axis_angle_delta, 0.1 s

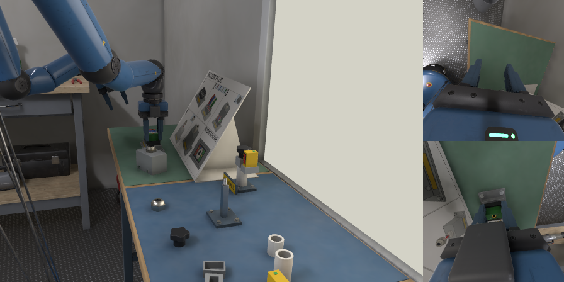R 546 89 52, 0 1 -100, -92 39 0, 35. L 554 344 125, 42 12 -90, 84 -42 34, 52. Base. Camera -125 -941 410, 65 71 -29, 74 -67 3

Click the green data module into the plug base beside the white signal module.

right position: 0.0 0.0 0.0; rotation: 0.10 -0.98 -0.19 0.1; gripper: 5.2
left position: 0.0 0.0 -0.1
base: 0.0 0.0 0.0
